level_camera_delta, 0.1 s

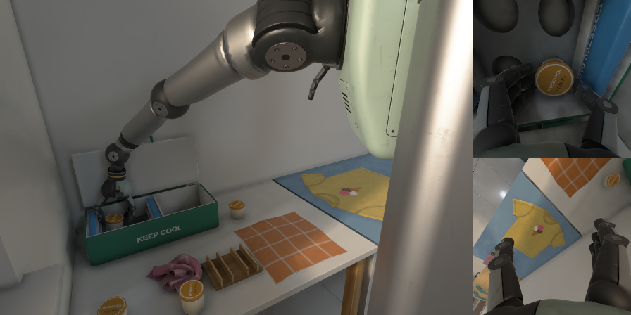R 324 113 918, 0 100 0, -98 0 22, 126, tips 0 -75 145, 23 74 147, 0 74 147, -23 74 147. L -449 502 816, -18 98 -10, -87 -20 -44, 65, tips 0 42 145, 23 -38 146, 0 -41 146, -23 -38 146. Base. Camera 573, -1 34 94, 100 3 0

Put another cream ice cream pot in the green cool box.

R500500500 L500499500500500500498t500500500i500500500m500502500r500499500 B500500500
